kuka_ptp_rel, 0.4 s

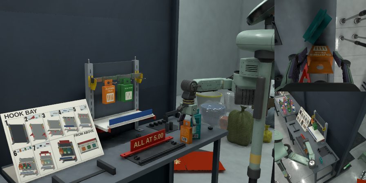R joints 61 89 -88 141 -89 92 -5, 526 49 73, 0 0 -100, -100 8 0, 78. Torso joints 618. Base. Camera -335 1269 575, 71 -68 -19, -69 -72 0

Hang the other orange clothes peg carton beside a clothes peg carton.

GRIP(60.9)
